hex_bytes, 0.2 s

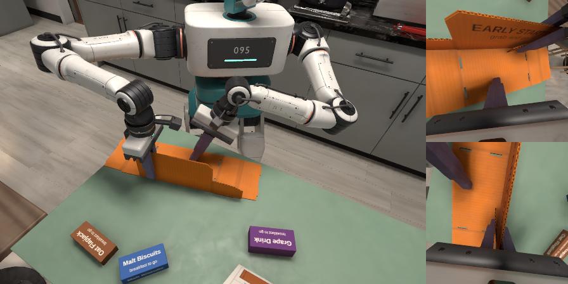R -161 578 444, 0 100 0, -24 0 -97, 12. L -45 590 513, -45 89 -9, -88 -42 23, 0. Base. Camera 608, 2 71 70, 100 -2 0

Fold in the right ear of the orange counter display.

8018037F9800800800ED9800800800800800800FF4800800800
